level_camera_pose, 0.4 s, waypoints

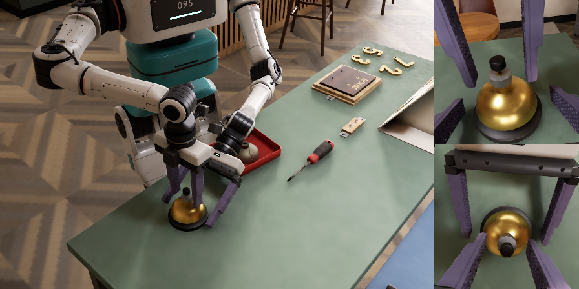R -82 751 744, 1 100 0, 77 -1 -64, 60. L -80 806 747, -52 47 -71, -81 1 59, 128. Base. Camera 1677, -1 63 78, 100 1 0
R480688436501600500577499436060 L480701437448547429419501559128 B500500500

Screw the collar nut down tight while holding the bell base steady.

R480671436501600500577500436060 L488691448448547429419501559128 B499500500
